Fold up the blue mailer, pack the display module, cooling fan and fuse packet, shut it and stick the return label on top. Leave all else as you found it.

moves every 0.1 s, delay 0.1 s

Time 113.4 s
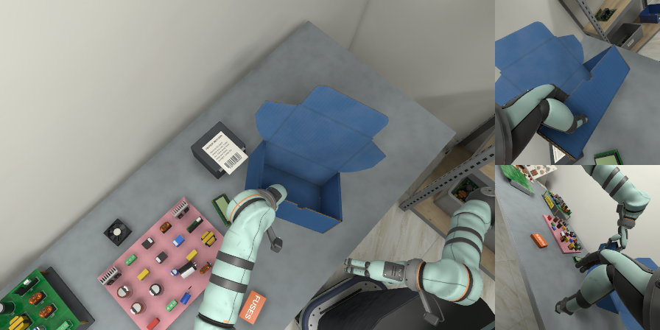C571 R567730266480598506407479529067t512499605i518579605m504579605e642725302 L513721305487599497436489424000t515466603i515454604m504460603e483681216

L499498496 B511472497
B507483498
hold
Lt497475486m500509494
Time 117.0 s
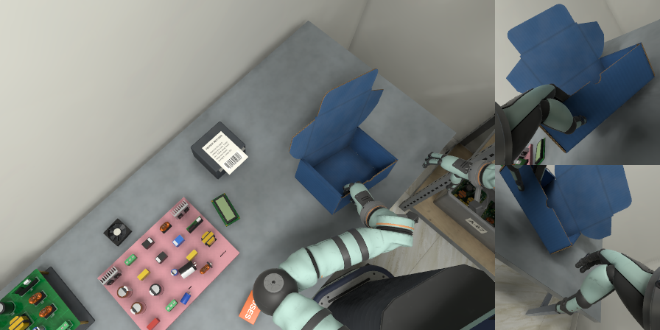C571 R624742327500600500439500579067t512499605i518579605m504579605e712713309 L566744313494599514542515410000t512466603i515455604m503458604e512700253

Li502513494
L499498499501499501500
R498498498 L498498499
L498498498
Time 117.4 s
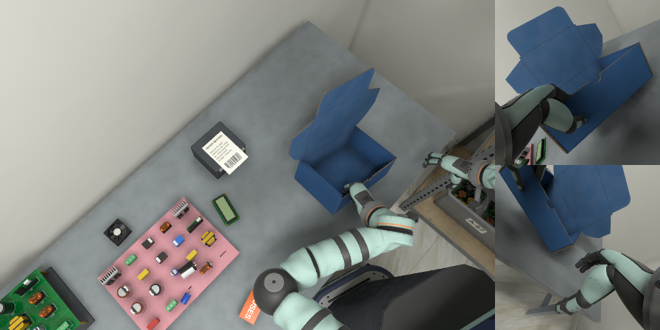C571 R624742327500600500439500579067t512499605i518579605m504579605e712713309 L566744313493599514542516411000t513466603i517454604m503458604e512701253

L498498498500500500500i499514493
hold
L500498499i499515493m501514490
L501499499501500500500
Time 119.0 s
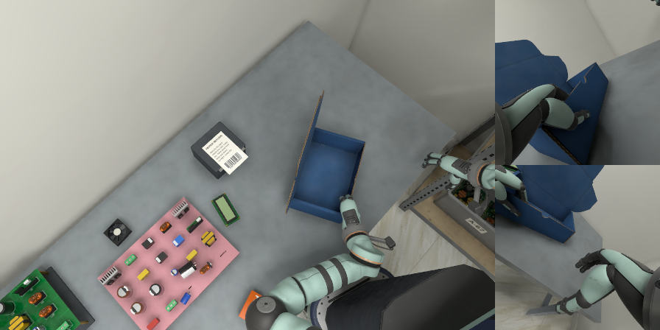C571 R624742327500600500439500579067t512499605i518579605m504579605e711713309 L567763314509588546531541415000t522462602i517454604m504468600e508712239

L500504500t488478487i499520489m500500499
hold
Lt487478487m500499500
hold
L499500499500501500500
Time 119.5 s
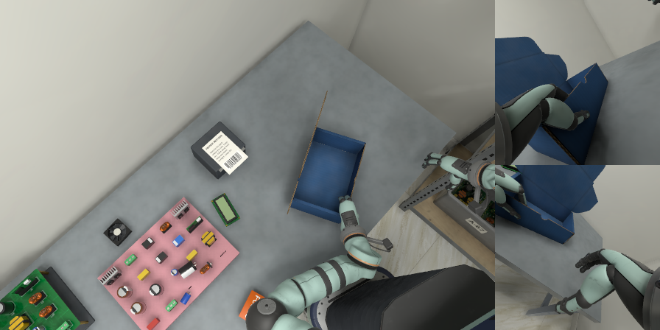C571 R624742327500600500439500579067t512499605i518579605m504579605e711713309 L567765314510588547531543415000t521462602i517454604m504467599e508712239

L499500498500504500500t486478487i499521488m500500501e496492502
L499499498500507500500e493487502
L498499497500510500500t485479487i499520489m500499501
L498498497500512500500
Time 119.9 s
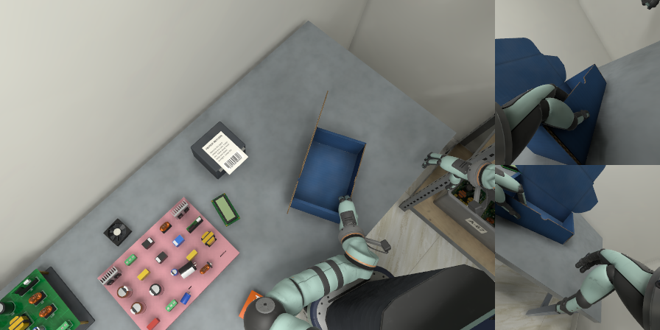C571 R624742327500600500439500579067t512499605i518579605m504579605e711713309 L567765314513587547524543413000t521462602i517453605m504467600e505708239

L498498497500513500500t485479487m500502499
L498498498500513500500
L498499499500513500500e494483503
L498499500500513500500m500505497
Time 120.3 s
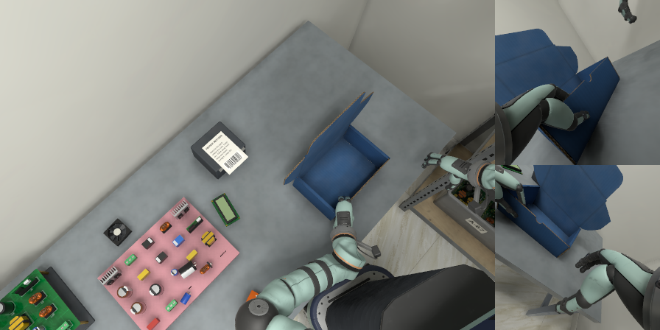C571 R624742327500600500439500579067t512499605i518579605m504579605e711713309 L566764313522587543507543410000t521463602i518453605m504465602e502701239

L498499501500512500500
L498499501500512500500
L498499501500513500500
L498499502500512500500
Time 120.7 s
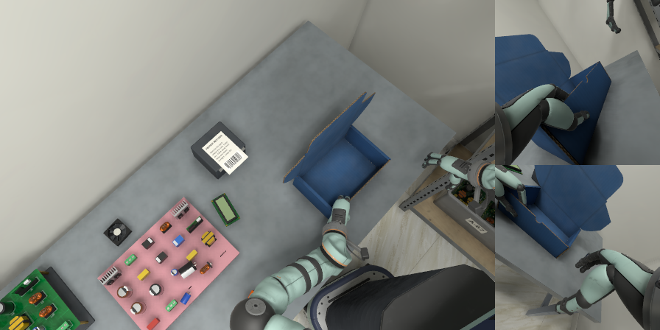C571 R624742327500600500439500579067t512499605i518579605m504579605e711713309 L566764313530587538490543410000t521463602i518453605m504467601e500696238

L498498502500511500500
L498498501500509500500
L499499500500506500500
hold
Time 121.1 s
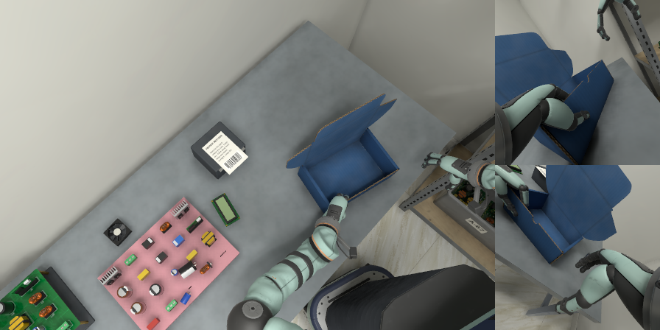C571 R624742327500600500439500579067t512499605i518579605m504579605e711713309 L565764314535588533477542412000t521463602i518453604m504467601e499696237

hold
Lt488481490i498516493
Lt495493497i499506497m500501499
Lt499500500i499500500m500499500
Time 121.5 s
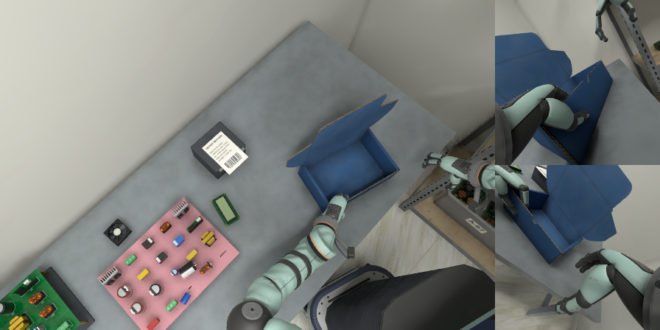C571 R624742327500600500439500579067t512499605i518579605m504579605e711713309 L565764314536588533476542413000t522463602i519453605m504467601e499696237

Lt498500500i497499500m500499500
Lt498501500i499498500m500499500
Lt498502500i500497500m500498500
Lt497506500i500494500m500493501
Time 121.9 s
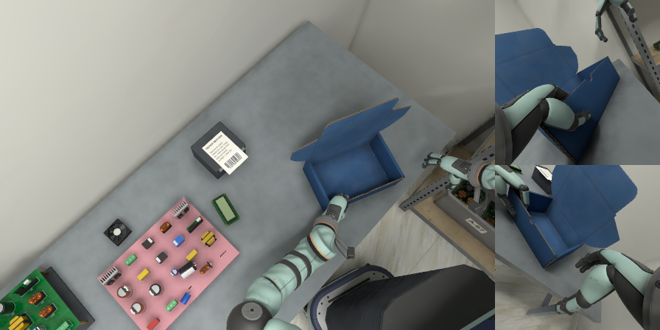C571 R624742327500600500439500579067t512499605i518579605m504579605e711713309 L565764314536588533476542413000t523465603i518451605m504464601e499696237

Lt492515501i500489500m500481502
Lt490523501i500484501m500474503
Lt493522501i500481500m500477502
Lm499482502
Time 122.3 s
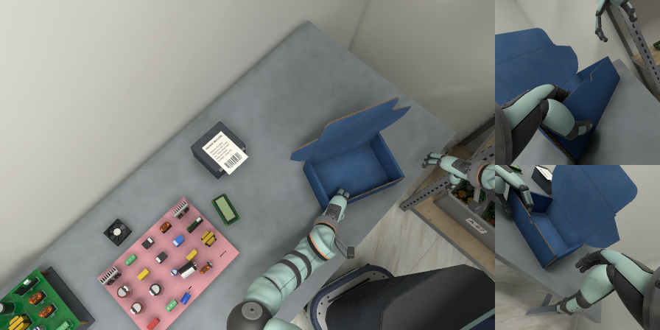C571 R624742327500600500439500579067t512499605i518579605m504579605e711713309 L565765314536588533476542413035t514485604i518435605m504440604e499696237

Lt499507501i500494500
Lt499502500
Li500501500m500498500
L500498499m500499500
L497492498
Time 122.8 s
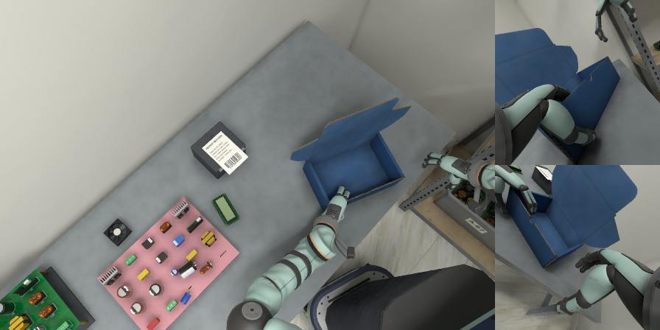C571 R624742327500600500439500579067t512499605i518579605m504579605e711713309 L565765314536587533476542413049t513492604i518429605m503430605e499696237

L494484496
L491479494e492479495
L490476493
L489472491
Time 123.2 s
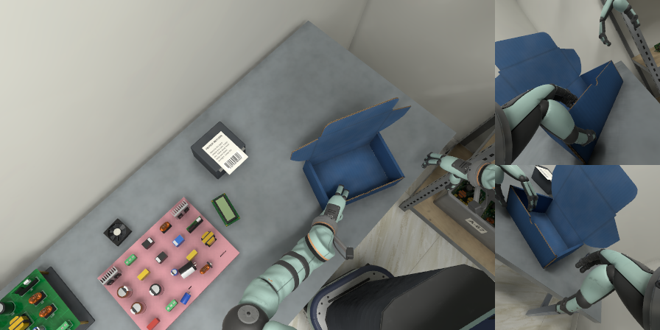C571 R624742327500600500439500579067t512499605i518579605m504579605e712713309 L562758313535587533476543413049t513492604i518429605m503430605e496688235

L487469489
L489471489
L492477491
L496487495500500500500
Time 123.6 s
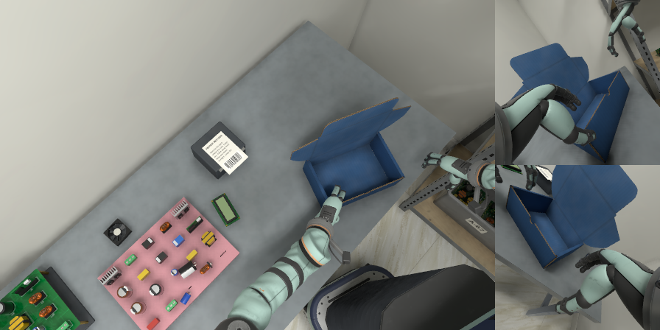C571 R624742327500600500439500579067t512499605i518579605m504579605e712713309 L557746308535587533476543413049t513492604i518429605m503430605e492677228

L499495498
hold
hold
hold
hold
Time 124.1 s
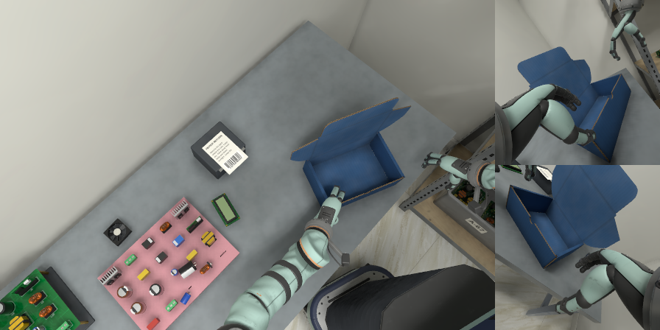C571 R624742327500600500439500579067t512499605i518579605m504579605e711713309 L556744308535588533476543413049t513492604i518429605m503430605e492677228

hold
L501499499
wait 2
R492497500500501500500 L499496497496498504500t500497500i500503500m500502500
R483496501500502500500 L498494495492496507500t500495500
R474495497500503500500 L496493493488494510500t501484499i499510500m500505499e514451526
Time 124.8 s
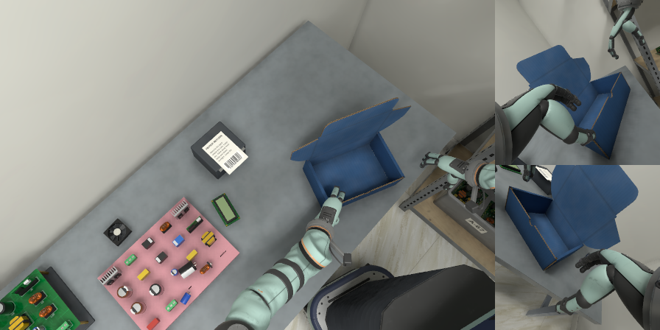C571 R620741328500600500440500580067t512499605i518579605m504579605e707715311 L555743306530591529477536410046t513490604i518431605m503431605e493669232

R469495488500504500500 L494493491485493513500t500498500i500502500m500501500
R471495478500504500500 L493492491484493515500m500501500
R477495471500503500500 L494491490485493515500
R484495473500502500500 L495492491487493512500i500499500
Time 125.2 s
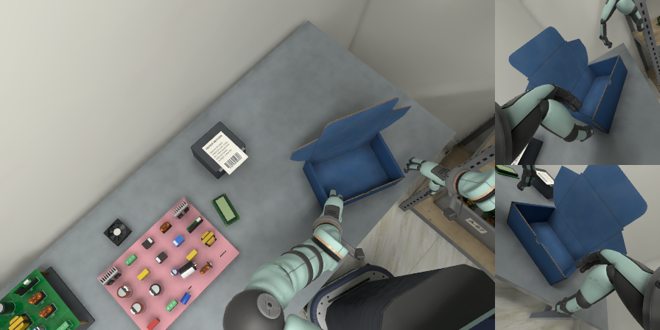C571 R608740319500600500445500584067t512499605i518579605m504579605e689721315 L552741302509599510482511402040t513486604i518434605m503433605e504646244

R490497481500502500500 L496494494490495509500e527470517
R495498490 L498496497494498506500e515485509
Le506495504
hold
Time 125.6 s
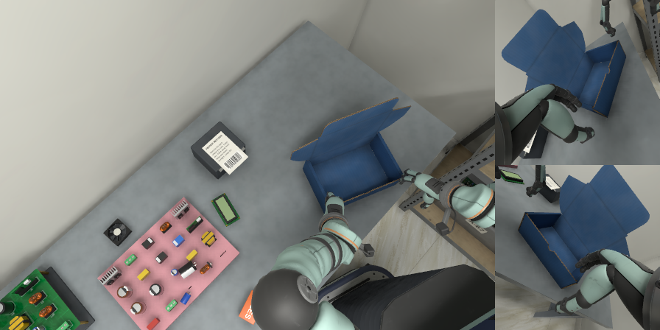C571 R605739314500600500447500585067t512499605i518579605m504579605e683723315 L550740300500600500486500401041t513487604i518434605m503433605e511638248

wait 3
R501498499
hold
R501499499
hold
hold
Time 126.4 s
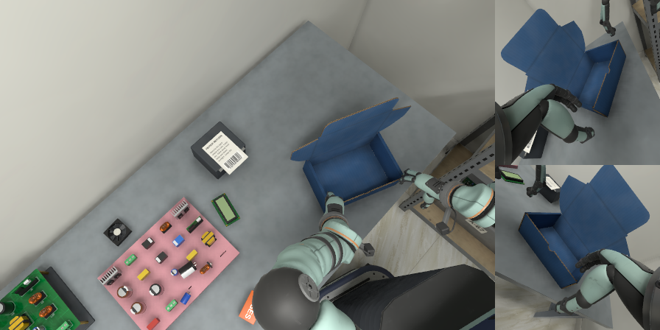C571 R605740315500600500447500584067t512499605i518579605m504579605e684723315 L550740301500600500486500401041t513487604i518434605m503433605e511638248

hold
B500506500
B500517501
B499528503
B499539504
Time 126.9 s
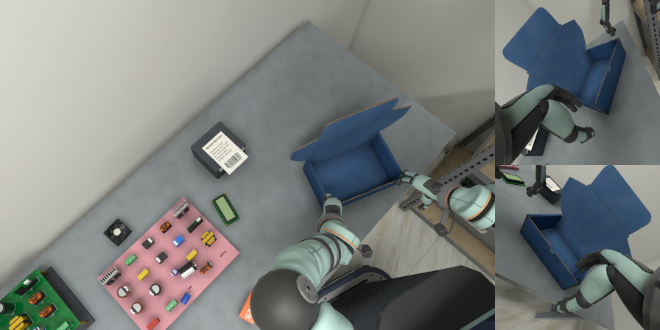C571 R600740312500600499446500584067t512499605i518579605m504579605e677723312 L545739298499600500487499401041t513487604i518434605m503433605e505638244

B499548504
R497497497 B499555505
B499561506
B499564506
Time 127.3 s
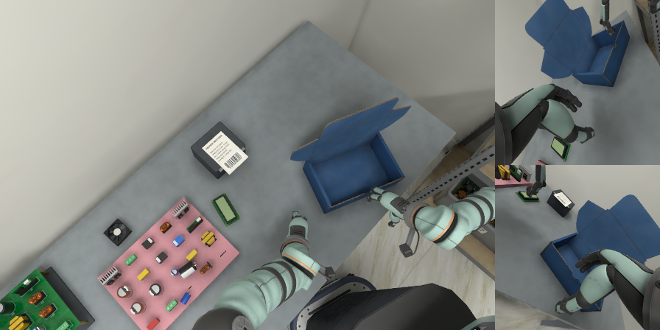C571 R576739300500600500445500583067t512499605i518579605m504579605e655723302 L522740284500600500488500401041t513487604i518434605m503433605e484638231

B498564506
B498562506
B499558505
B499553504
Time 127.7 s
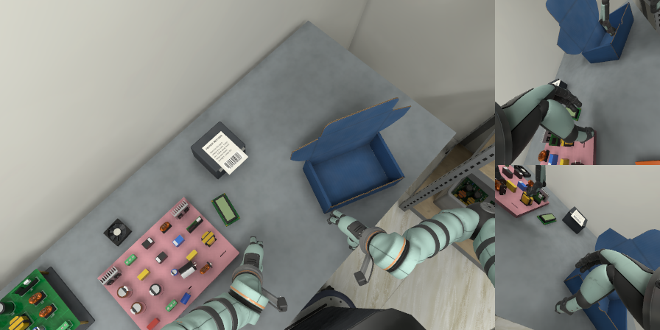C571 R550739285501600500443500582067t512499605i518579605m504579605e630723289 L496740269500600500490500401041t513487604i518434605m503433605e460638215

B499545504
B499535504
B500524503
B500513501
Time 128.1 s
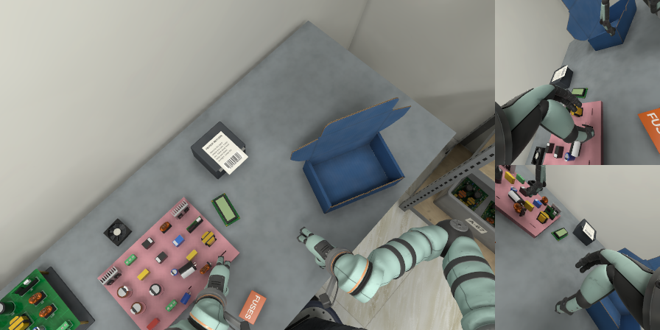C571 R535739276501600500443500582067t512499605i518579605m504579605e615723281 L481740260500600500491500400041t513487604i518434605m503433605e446638206

hold
hold
hold
hold
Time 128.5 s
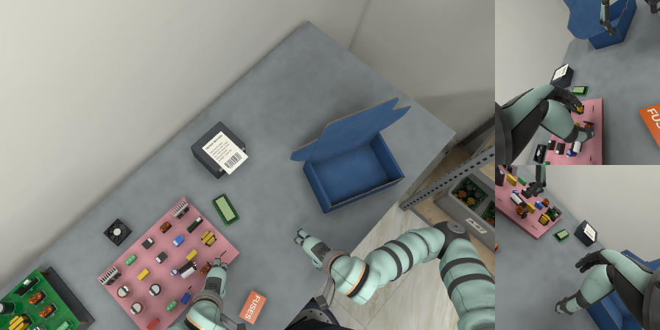C571 R536739277500600500443500582067t512499605i518579605m504579605e614723281 L482739260499600500491500400041t513487604i518434605m503433605e445638206

hold
R501506498502494502500 L494501499502494495500
R505514499503486505500 L490502500504488490500
R508519500504481508500 L488504501505484487500
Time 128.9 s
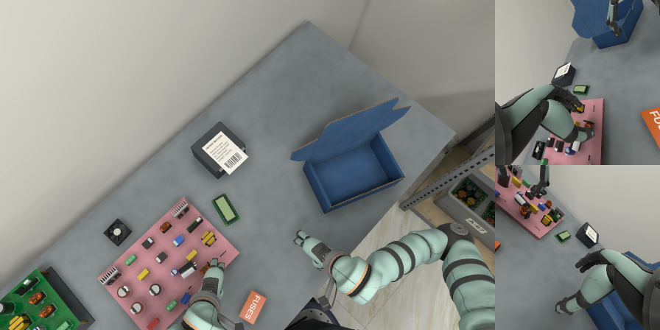C571 R536743276497600502435496576067t512499605i518579605m504579605e621723279 L479740260507600503500503400041t513487604i518434605m503433605e440642202

R510522501506478509500 L486505502505481486500
R512522501506476509500 L484506501506479485500
R514521502506475510500 L484506501506479484500e481531477
R517519503506476510500 L484506501506479484500
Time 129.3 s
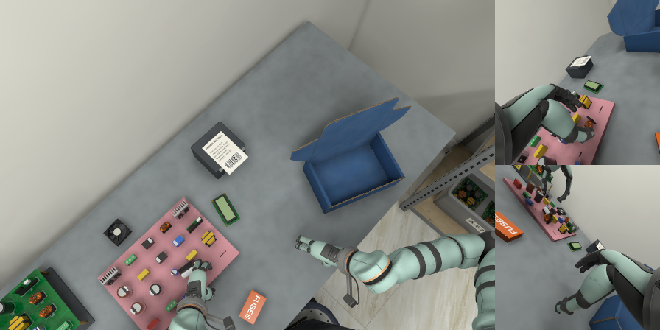C571 R540753277481598507414480547067t513499605i518579605m504579605e642716273 L473743262527595516532507405041t513487604i518434605m503433605e430655191

R520517503506477509500 L484506501506479484500
R519513503504480508500 L484506501507479484500
R515509503503485506500 L485506500507480485500e490535474
R508504501502492504500 L488506500505483487500e493532478
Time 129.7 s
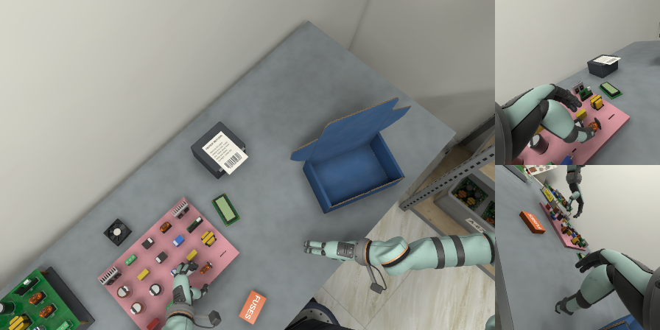C571 R547759279468595507407467518067t512499605i518579605m504579605e653704272 L466746263541584535561504421041t513487604i518434605m503433605e425669181

R502500499 L490504500504487490500e497525485
L495501500503493494500e499514492
L499499499e500506497
hold
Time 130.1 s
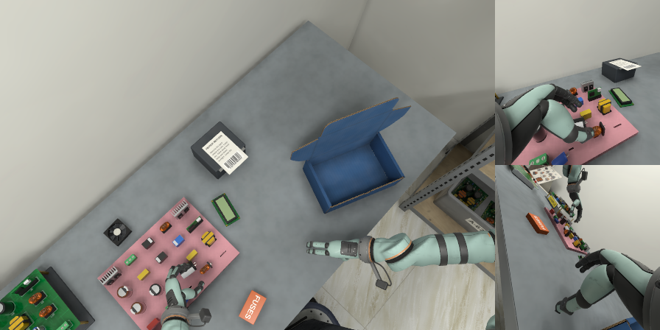C571 R548759279466594506407466516067t512499605i518579605m504579605e654703272 L463747264544578544571500429041t513487604i518434605m503433605e424675176

L501499499
L501499500499500501500t500497500i500503500m500503500
L503501502496500505500t500495500i500505500m500505500e502500511
L505503504492500509500m500505500e504500519
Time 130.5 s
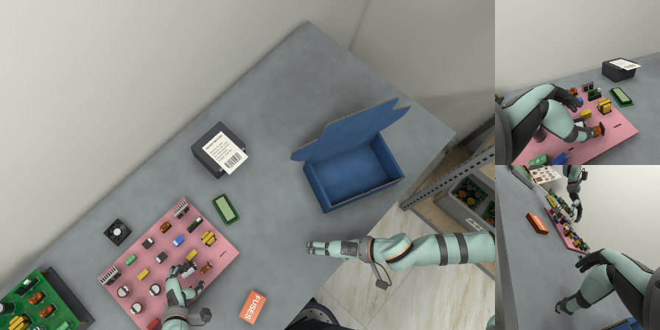C571 R548759279466594506407466516067t512499605i518579605m504579605e654703272 L464748264541581542571500429037t513485604i518436605m503436605e425675178

L507505506488501512500t500496500i500505500m500505500e507497529
L509506507486502515500t500496500i500504500m500505500e509491536
L509506507485501515500i500504500
L508505507485501515500t500499500i500501500m500501500
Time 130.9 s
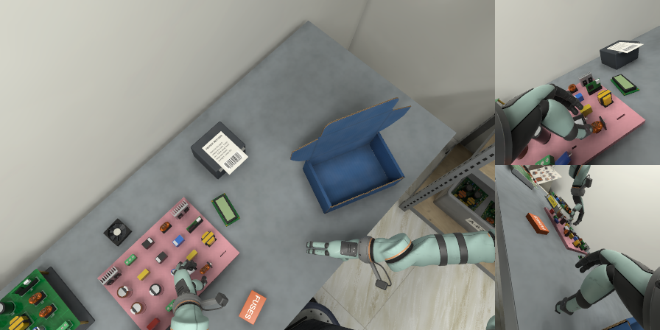C571 R548759279466594506407466516067t512499605i518579605m504579605e654703272 L466751267524594523570500428027t513481604i518441605m503442605e429673192

L509506507486501515500t501488498i500508499m500504499
L509507507486501515500t500499500i500501500m500501500
L508508506487501514500t501490498i499507499m500504499
L507508506488501513500t499504501i500497501m500499501
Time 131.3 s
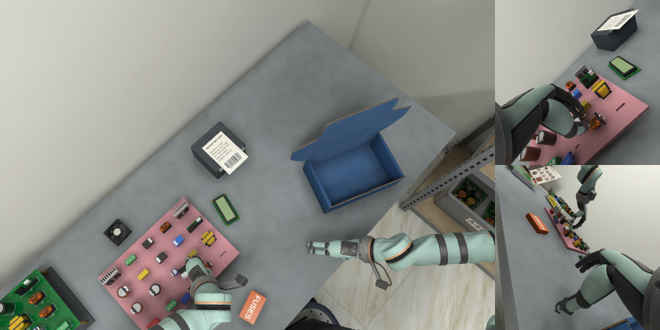C571 R548759279466594506407466516067t512499605i518579605m504579605e654703272 L469755269502600502568500427018t513475604i518445605m503444605e437672209

L504512503492501509500
L501514500496500504500
L499512499i500498500m500499500e506507507
L499510498t500501500
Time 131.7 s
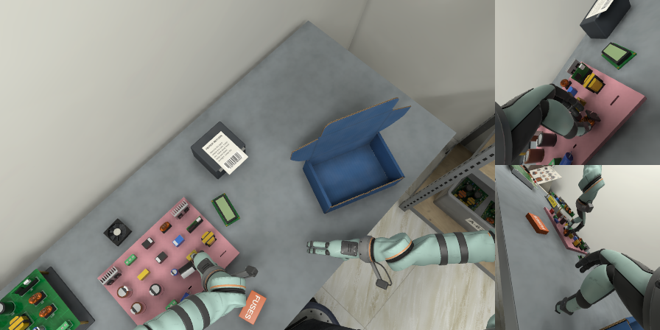C571 R548759279466594506407466516067t512499605i518579605m504579605e654703272 L470761270494600494568500427023t513478604i518443606m503443606e443674216

L499509498
L500507498
L500503498
hold
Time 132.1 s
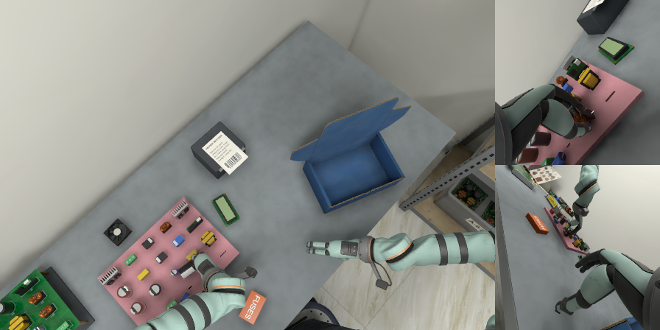C571 R548759279466594506407466516067t512499605i518579605m504579605e654703272 L470765270494600494568500427024t513479604i518442605m503443605e443677216

hold
L500499499
Lt500497500i500503500m500503500
Lt500495500i500505500m500505500
Li500505500m500505500
Lt500496500i500506500m500505500
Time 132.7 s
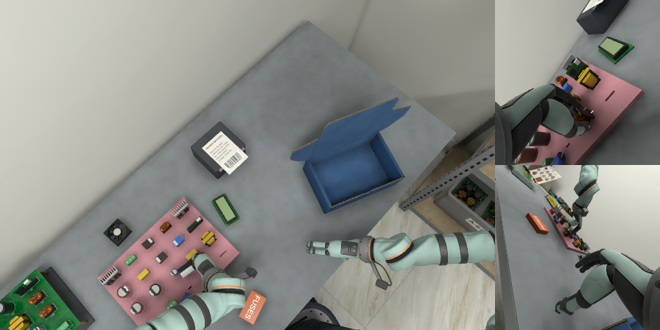C571 R548759279466594506407466516067t512499605i518579605m504579605e654703272 L470765270494600494568500427016t513475604i518446605m503447605e443677216

Lt500496500i500506500m500505500
Lt500496500i500506500m500506500
Lt500499499i500502499m500501499
Lt501494498i500503498m500502498
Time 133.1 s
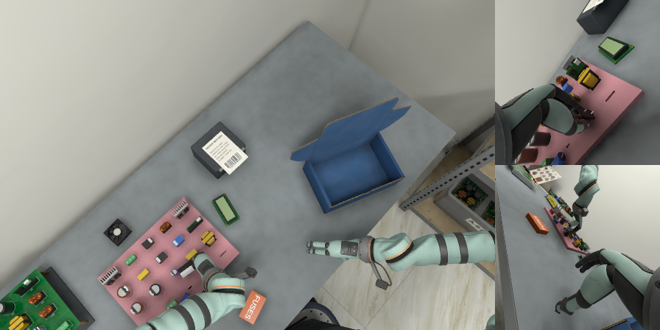C571 R548759279466594506407466516067t512499605i518579605m504579605e654703272 L470765270494600494568500427011t513474605i518451606m503450606e443677216

L501499499t501492497i500504498
L504497501t501492498
L507496503m500503499
L510496505
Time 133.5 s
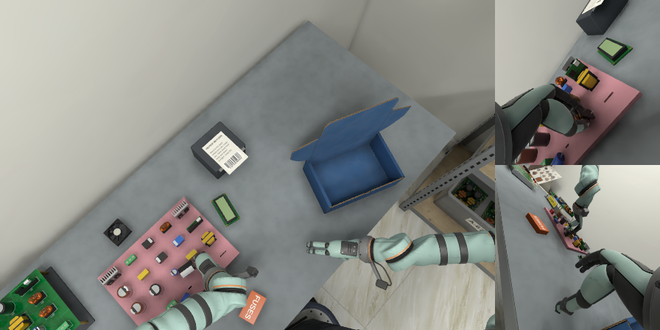C571 R548759279466594506407466516067t512499605i518579605m504579605e654703272 L471764271494600494568500427010t513473604i518450605m503449605e444677217

L511498506
L510500505
L507501503
hold
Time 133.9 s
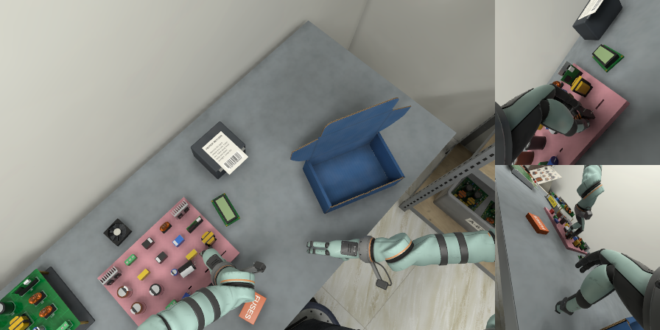C571 R548759279466594506407466516067t512499605i518579605m504579605e654703272 L476765274494600494568500427010t513473604i518450605m503449605e447678220

hold
hold
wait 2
L499498498
hold
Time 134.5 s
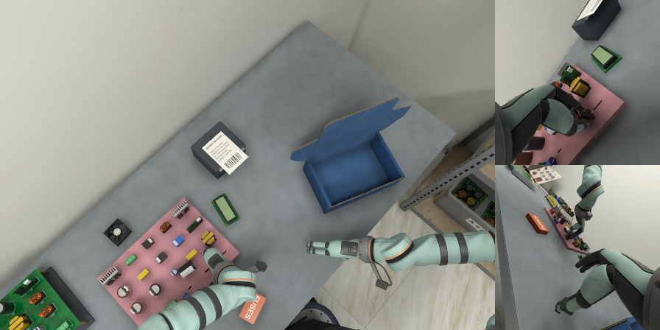C571 R548759279466594506407466516067t512499605i518579605m504579605e654703272 L476765274494600494568500427010t513473604i518450605m503449605e447678220

hold
hold
L500500499t500497499i500502499m500501499
L500501499t501500500i500501500m500501500
Lt500501500i500499500m500499500
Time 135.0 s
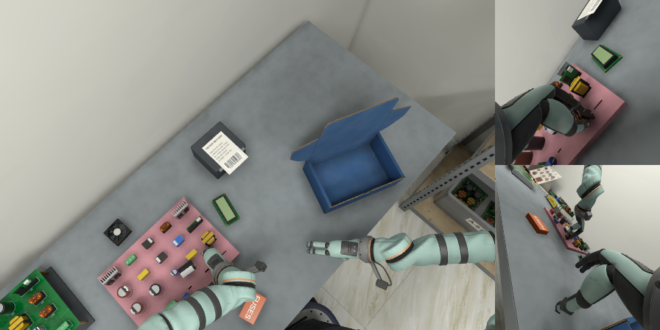C571 R548759279466594506407466516067t512499605i518579605m504579605e654703272 L476765274494600494568500427011t513474604i518450605m503449605e447678220

Lt500502500i500498500m500498500
Lt500502500i500497500m500497500
Lt500503500i500497500m500497500
L499498498504501496500t500504500i500494500m500494500
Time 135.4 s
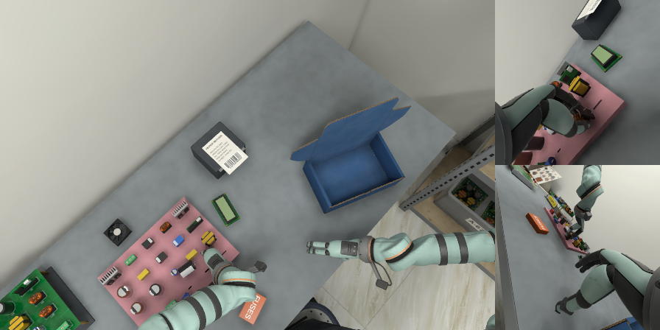C571 R548759279466594506407466516067t512499605i518579605m504579605e654703272 L476765274494600494568500427016t513476604i518447605m503446605e447679220

L498498497508501492500
L497499496510500489500m500497500
L497499496512500487500
L497499495512500487500e483507476
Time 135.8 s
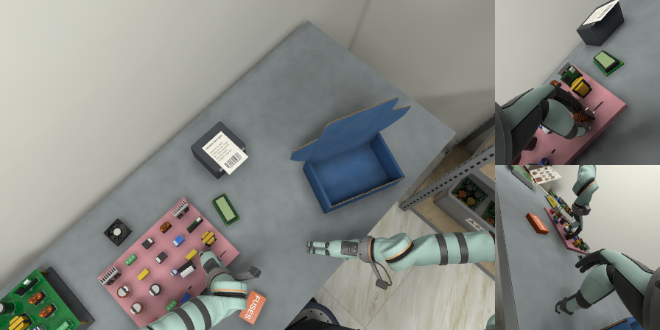C571 R548759279466594506407466516067t512499605i518579605m504579605e654703272 L475765273509599509567500426024t513479604i518442605m503442605e440681211

L497498496512500487500e485507477
L498499496512500487500
L498499496512500487500
L498499497512500487500
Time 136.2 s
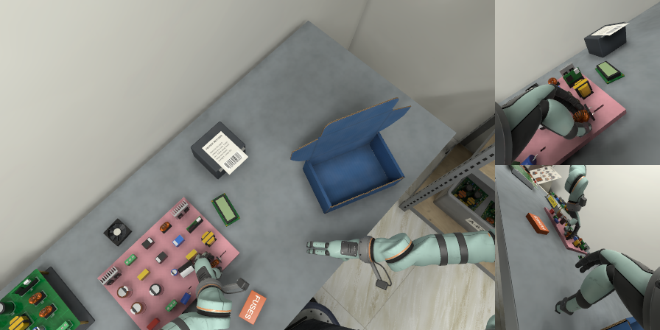C571 R548759279466594506407466516067t512499605i518579605m504579605e654703272 L475765272528592526568500426024t513479604i518442605m503442605e433685200

L498500496511500488500e491523469
L498500496510500489500e493526467
L498499496509500491500e496523471
L499499497506500495500
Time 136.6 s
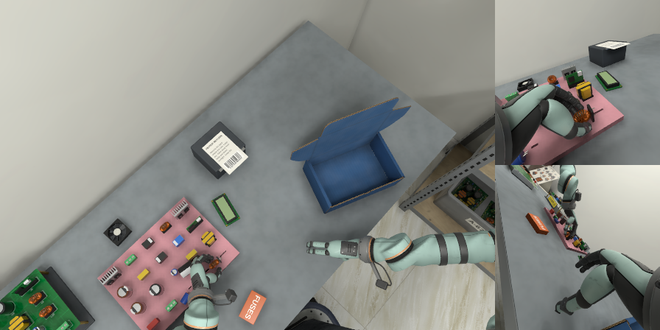C571 R548759279466594506407466516067t512499605i518579605m504579605e654703272 L474765272543582539568500426024t513479604i518442605m503442605e430695187

hold
L500499500
hold
hold
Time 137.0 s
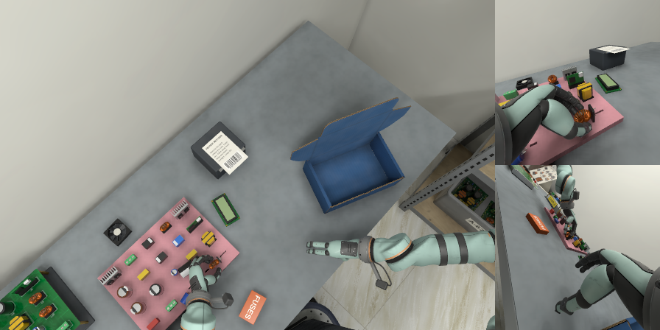C571 R548759279466594506407466516067t512499605i518579605m504579605e654703272 L474765272544580541568500426024t513479604i518442605m503442605e430696186

hold
L501498499
L501498500500500499500
L501499500
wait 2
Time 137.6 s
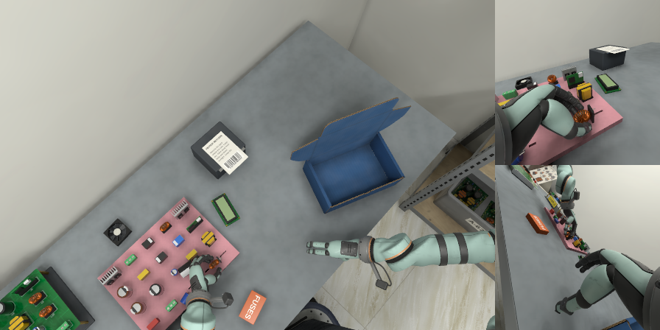C571 R548759279466594506407466516067t512499605i518579605m504579605e654703272 L475765272544580541568500426024t513479604i518442605m503442605e430696186

hold
Lt500495500i500505500m500505500
hold
Li500505500m500505500
Lt500496500i500505500m500505500
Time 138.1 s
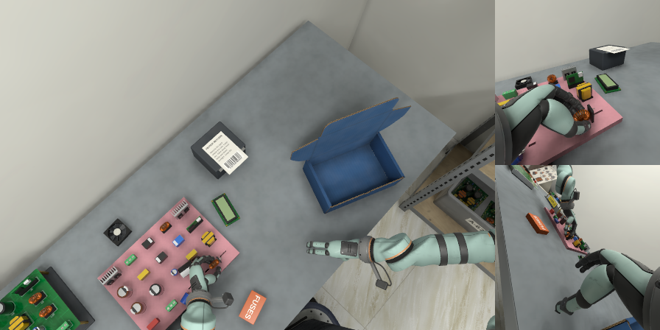C571 R548759279466594506407466516067t512499605i518579605m504579605e654703272 L475765272544580541568500426015t513475604i518447605m503447605e430696186

Li500505500m500505500
Lt500497500i500506500m500505500
Lt500499499i500502499m500501499
Lt500494498i499503498m500501499
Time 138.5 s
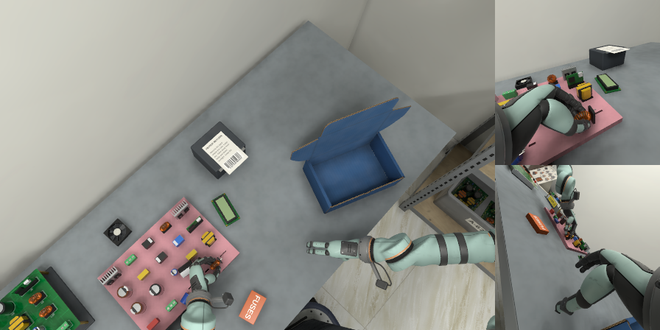C571 R548759279466594506407466516067t512499605i518579605m504579605e654703272 L475765272544580541568500426011t513474605i518451606m503450606e430696186

Lt501489497i499505498m500502499
hold
L501494500499500502500i500506498
L501488500497500504500t500492498
